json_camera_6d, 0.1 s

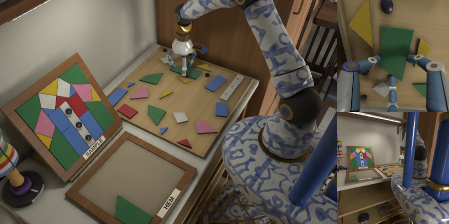R 60 -191 1303, 1 68 73, -82 43 -39, 63, tips 0 -38 146, 37 22 146, -33 18 146. Base. Camera 845, -1 -68 -73
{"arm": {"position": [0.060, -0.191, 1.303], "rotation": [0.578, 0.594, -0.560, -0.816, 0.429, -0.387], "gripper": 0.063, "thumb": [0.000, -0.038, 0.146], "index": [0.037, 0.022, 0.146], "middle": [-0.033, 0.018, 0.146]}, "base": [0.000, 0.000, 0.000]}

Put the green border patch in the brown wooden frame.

{"arm": {"position": [0.060, -0.193, 1.301], "rotation": [0.578, 0.595, -0.559, -0.816, 0.430, -0.386], "gripper": 0.048, "thumb": [0.000, -0.031, 0.144], "index": [0.028, 0.014, 0.144], "middle": [-0.029, 0.016, 0.146]}, "base": [0.000, 0.000, 0.000]}
